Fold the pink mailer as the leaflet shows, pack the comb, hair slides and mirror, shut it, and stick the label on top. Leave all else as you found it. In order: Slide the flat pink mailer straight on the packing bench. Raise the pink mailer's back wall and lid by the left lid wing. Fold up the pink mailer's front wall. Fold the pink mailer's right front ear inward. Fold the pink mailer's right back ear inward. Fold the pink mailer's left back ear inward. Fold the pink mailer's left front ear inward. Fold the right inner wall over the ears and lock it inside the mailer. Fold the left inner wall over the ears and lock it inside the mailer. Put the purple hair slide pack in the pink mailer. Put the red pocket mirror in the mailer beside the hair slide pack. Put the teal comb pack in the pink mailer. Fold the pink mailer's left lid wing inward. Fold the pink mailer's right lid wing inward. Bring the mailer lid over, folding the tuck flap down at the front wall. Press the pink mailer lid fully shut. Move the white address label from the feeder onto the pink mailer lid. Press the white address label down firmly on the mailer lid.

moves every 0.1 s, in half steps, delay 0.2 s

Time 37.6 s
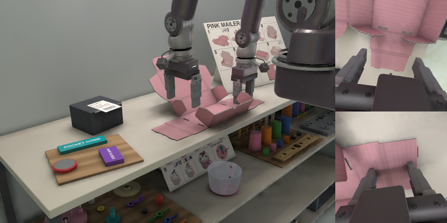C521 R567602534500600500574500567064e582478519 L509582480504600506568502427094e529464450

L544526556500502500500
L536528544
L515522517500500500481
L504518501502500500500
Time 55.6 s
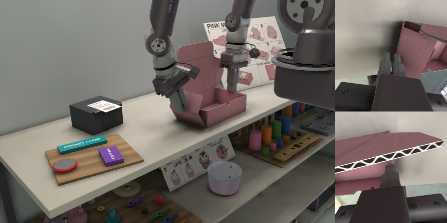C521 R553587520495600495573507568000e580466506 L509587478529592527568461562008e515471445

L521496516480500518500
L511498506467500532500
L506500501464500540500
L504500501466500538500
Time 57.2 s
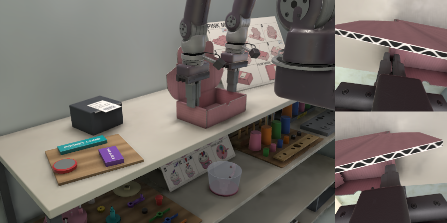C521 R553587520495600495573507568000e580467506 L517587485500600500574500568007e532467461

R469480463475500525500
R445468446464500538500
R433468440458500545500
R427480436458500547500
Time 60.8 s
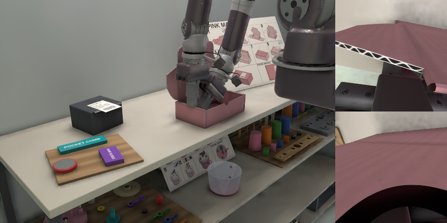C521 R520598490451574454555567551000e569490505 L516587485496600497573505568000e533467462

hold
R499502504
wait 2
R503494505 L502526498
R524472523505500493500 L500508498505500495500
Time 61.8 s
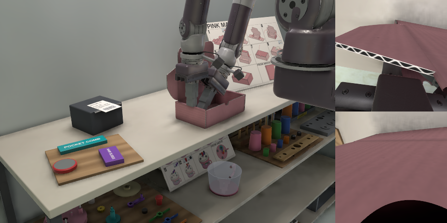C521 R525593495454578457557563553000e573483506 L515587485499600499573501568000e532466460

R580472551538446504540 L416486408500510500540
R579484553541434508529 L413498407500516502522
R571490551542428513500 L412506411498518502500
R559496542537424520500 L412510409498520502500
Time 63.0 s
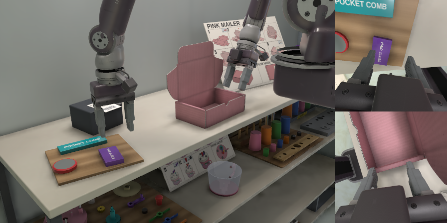C521 R554586522468590470437504578060e592470518 L464586434501600501591498542062e499469423

R504512499
R502512498
hold
hold
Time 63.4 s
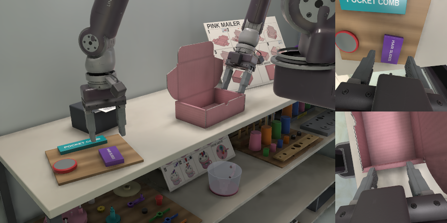C521 R554588522468590470431500573060e591472519 L461586431501600501592499540062e498470421

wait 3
L504496501
L506496501
hold
hold
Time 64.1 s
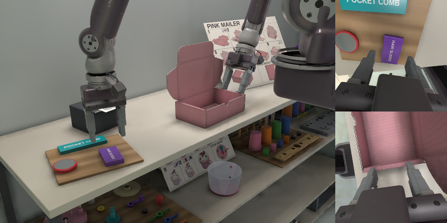C521 R554588522468590469431500573060e591473519 L461586431501600500592499540062e498471421

L505534497500500502500
L507566493
L507566495
R502512498502500498500 L502540498500498502497
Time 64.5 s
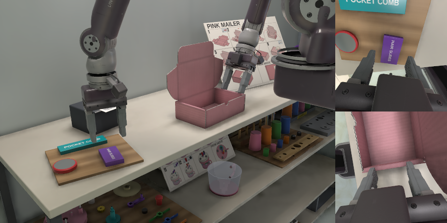C521 R554588522468590469431500573060e591473519 L462588430500600500592500540062e498472422

L502520500
L504510501500500500497
hold
L502500500500500500497
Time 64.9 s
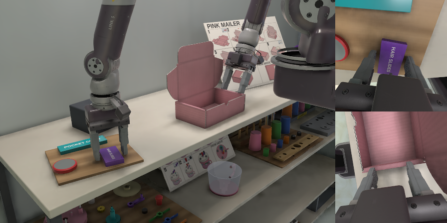C521 R554588522468590469431500573060e591473519 L462599430500600500591500541059e494480422

hold
L502498500500500502497
hold
L502496500500500500497
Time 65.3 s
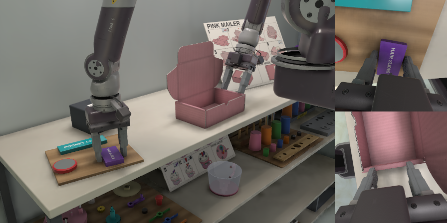C521 R554588522468590469431500572060e591473519 L462600430500600500591500540053e494480422

hold
L500498500500500500497
hold
hold
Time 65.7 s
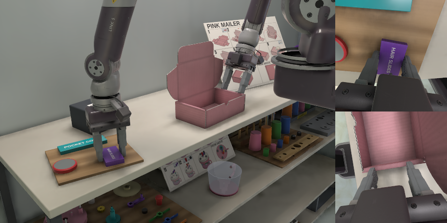C521 R554588522468590469431500572060e591473519 L462599430500600500591500540047e494480422

hold
L502494502
L502488502500500500497
L502472500500500500496
L504454501500500500508
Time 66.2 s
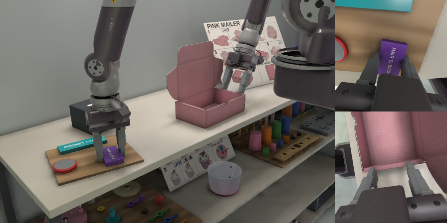C521 R554588522468590469431500572060e591473519 L462599430500600500591500540045e494480422

L504454501
L502474500
hold
hold
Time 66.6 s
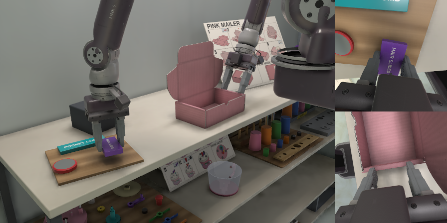C521 R554588522468590469431500572060e591473519 L462592430499600500591500540043e497474421

hold
hold
hold
L541478539500490500500
L580462577500478500500
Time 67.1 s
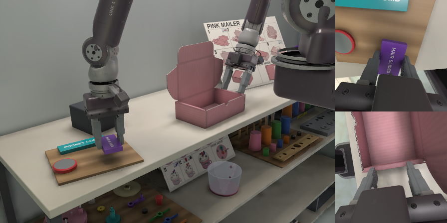C521 R554588522468590469431500572060e591473519 L462591430500600500591500540044e497474421

L601456596498474500500
L603464598500474498500
L600476600500476498500
L598484601500478498500
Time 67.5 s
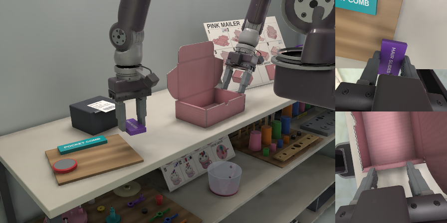C521 R554588522468590469431500572060e591473519 L477584445499600499585501553044e505466430

L600490602500480498500
L602494604502482498500
L604498602
L604500604502496498500
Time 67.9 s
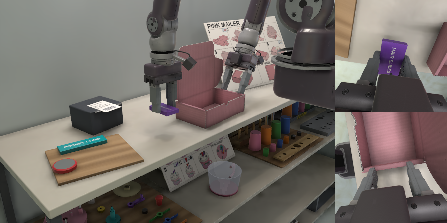C521 R554588522468590469431500572060e591473519 L498581465499600498575502566044e518461445

L604500602
L602502602
L602502600
L601504598
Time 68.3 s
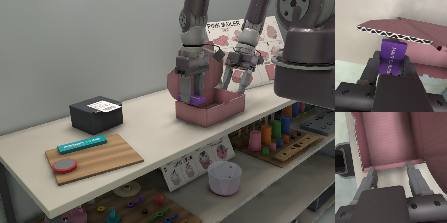C521 R554588522468589469431500572060e591473519 L519581486499600498573502568044e533462458

L587516587
L567534571
L542560545
L522578525
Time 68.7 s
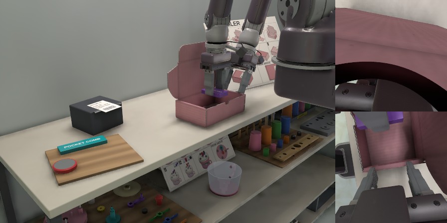C521 R554588522468589469431500572060e591473519 L538584505499600499573502568044e547467468

L508570510502500498500
L502548502
L498526500
L498516500
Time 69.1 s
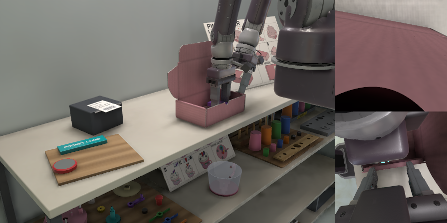C521 R554588522468589469431500572060e591473519 L542598510500600499573501568044e550479476

hold
hold
hold
L500502500500500500514
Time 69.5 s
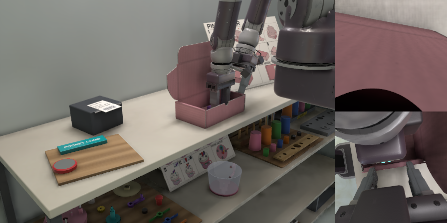C521 R554588522468589469431500572060e591473519 L542601510500600500573500568044e549483477

hold
hold
hold
L501472496
L501424494
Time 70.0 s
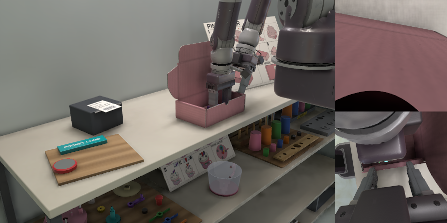C521 R554588522468589469431500572060e591473519 L542601510500600500573501568058e549483477

L489402484
L469416463
L443446440
L418474420
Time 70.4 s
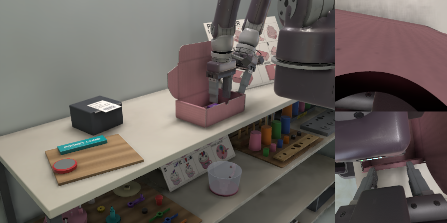C521 R554588522468589469431500572060e591473519 L541589509499600500573500568058e550473472

L405490405
L400496400
L400498400
L397498402
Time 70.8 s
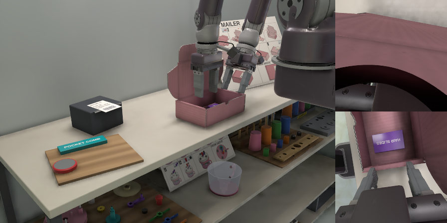C521 R554588522468589469431500572060e591473519 L526581494500600500573500568058e540463462

L397500402498498502519
L397502404
L395504405498500502500
L392506407
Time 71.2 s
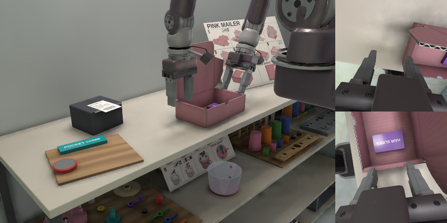C521 R554588522468589469431500572060e591473519 L505581474501600501573499569067e525461451

L392508409
L394508409
L392506409
L392506409
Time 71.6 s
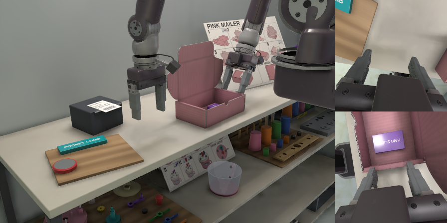C521 R554588522468589469431500572060e591473519 L482583455501600500573499569077e511464438

L392508409
L392508409
L394506409
L393506411
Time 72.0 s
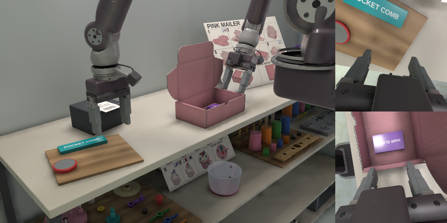C521 R554588522468590469431500572060e591473519 L460584437501600500573499569077e500471425

L416504430
L458502463
hold
L502498500
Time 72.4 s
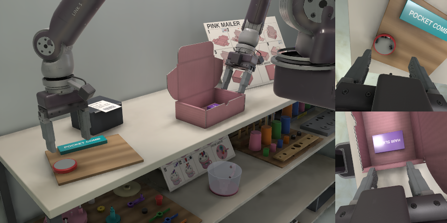C521 R554588522468590469431500572060e591473519 L439586420501600500573499568077e491483414

hold
hold
hold
hold
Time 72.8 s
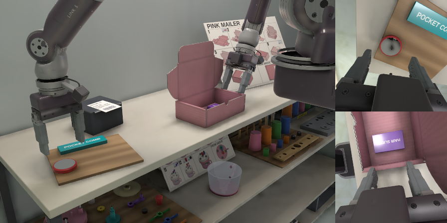C521 R554588522468590469431500572060e591473519 L437586418500600500573500569077e490484413

L502504502500500500497
L499536504500500502496
L495566505
L497562504500500502497
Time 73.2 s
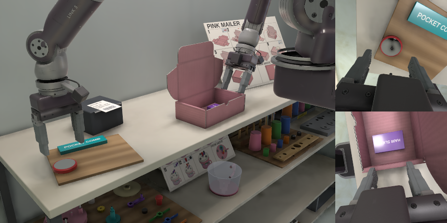C521 R554588522468590469431500572060e591473519 L437586418500600500573500569074e490484413

L500540502
L502518500500500502497
L504510501
L502504500500500500497
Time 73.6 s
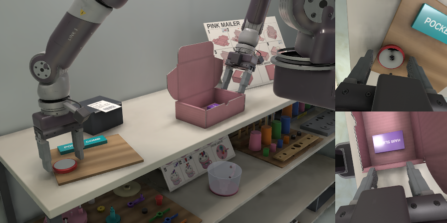C521 R554588522468590469431500572060e591473519 L436598419499600500573501569070e488494413

hold
L502498500500500500497
hold
L502496500500500500497
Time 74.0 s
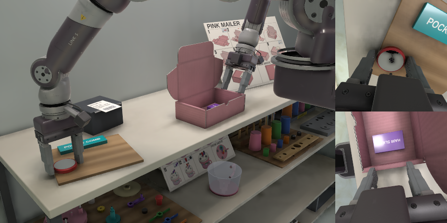C521 R554588522468590469431500572060e591473519 L436600419499600500573501569064e488495413

hold
L502498500500500500497
hold
hold
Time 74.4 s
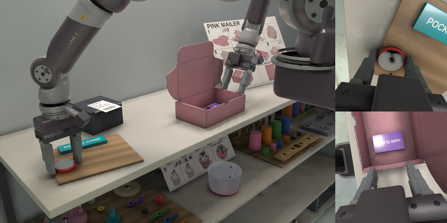C521 R554588522468590469431500572060e591473519 L436599419499600500573501569058e488495413

L502498502
L502492502
L502482500
L504462501
L504448501
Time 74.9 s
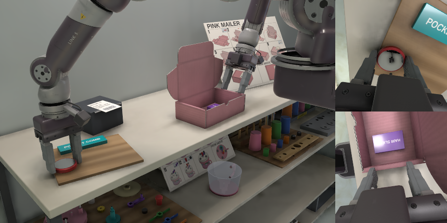C521 R554588522468590469431500572060e591473519 L436599419500600500573501569056e488495414

L502460502
hold
L502498500
hold
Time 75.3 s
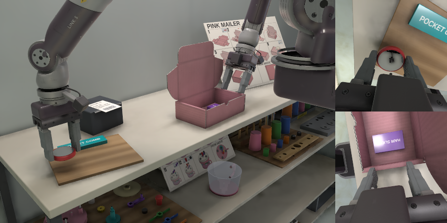C521 R554588522468590469431500572060e591473519 L437591419499600500573501569056e489488413

L509496506
L545486531
L582474561
L603466576
L609468579
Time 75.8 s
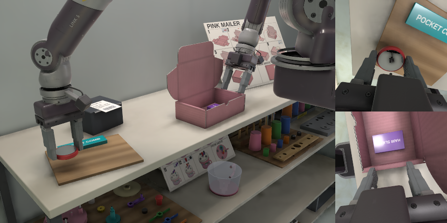C521 R554588522468590469431500572060e591473519 L440591421500600500573500569056e491485415

L611472579
L608476581
L608482583
L607488585
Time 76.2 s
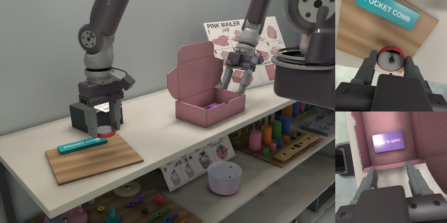C521 R554588522468590469431500572060e591473519 L461584437499600499573502569056e501470425

L606492584
L605494586
L607496589
L604496590
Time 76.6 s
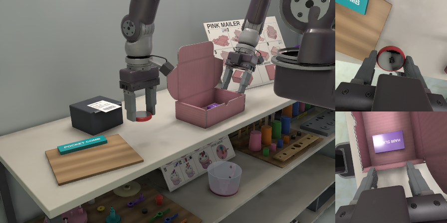C521 R554588522468590469431500572060e591473519 L483582454499600499573502569056e512463437

L602498592
L600500593
L597502595503500496500
L593506594
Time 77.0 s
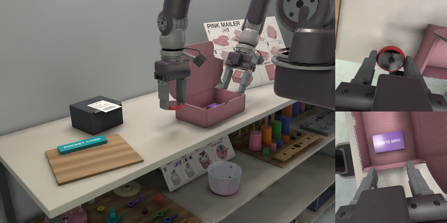C521 R554588522468590469431500572060e591473519 L504581472498600499573502569056e526461450

L578520581
L561538563
L536560542
L518574524
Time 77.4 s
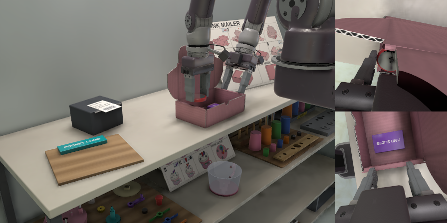C521 R554588522468589469431500572060e591473519 L522583490499600499573501569056e538465461

L506566509
L502546502
L500526500
L500516500
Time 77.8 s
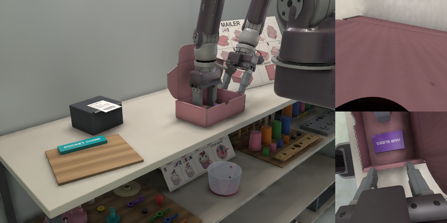C521 R554588522468589469431500572060e591473519 L527597496500600499573501569056e539476469

hold
L500502500
hold
hold
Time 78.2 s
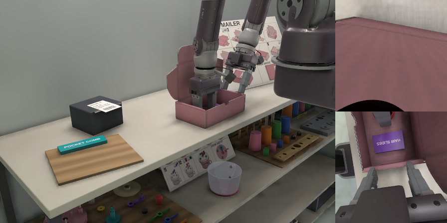C521 R554588522468589469431500572060e591473519 L527601496500600500573500569056e538480470

L500502500500500500510
hold
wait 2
L502472498
L503424496
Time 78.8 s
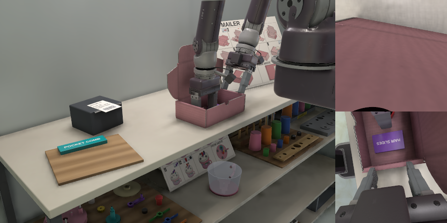C521 R554588522468589469431500572060e591473519 L527601496500600500573500569066e538480470

L491402484
L468416465
L442446442
L420474419
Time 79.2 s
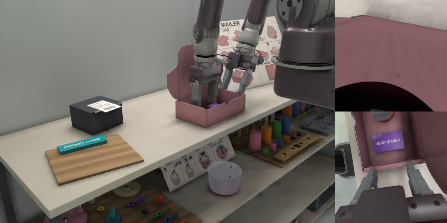C521 R554588522468589469431500572060e591473519 L527589495500600500573500569066e540470465

L406490408498504500500
L402496409498512502500
L399500423498528502497
L402502438498550502500
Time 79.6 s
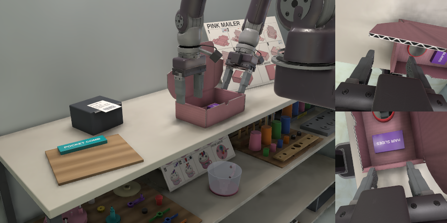C521 R554588522468589469431500572060e591473519 L512581481501600500573499568066e530462454

L402504450500568502497
L403506456500578502500
L402508458499582504497
L402508460499582504500
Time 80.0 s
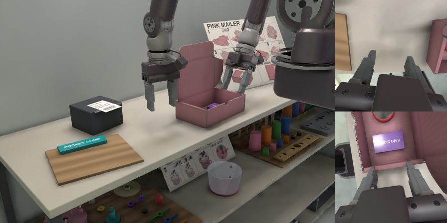C521 R554588522468589469431500572060e591473519 L491582467501600500591499541060e518464445

L400506462499582504497
L402506462498582502500
L402508460498582502500
L402508460500582502500
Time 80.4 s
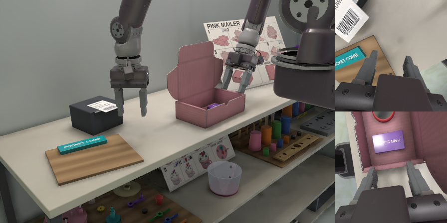C521 R554588522468590469431500572060e591473519 L471584459500600501599500484054e507470438

L404506460502582502500
L404506460499584504500
L423506468499566504500
L460502484500534502500
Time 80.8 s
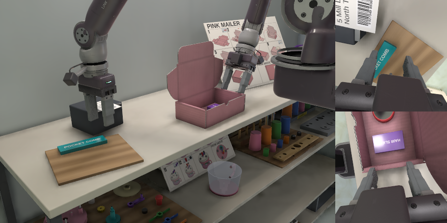C521 R554588522468590469431500572060e591473519 L450585451501600501573500432054e497481432

hold
hold
hold
L502536498500498502500
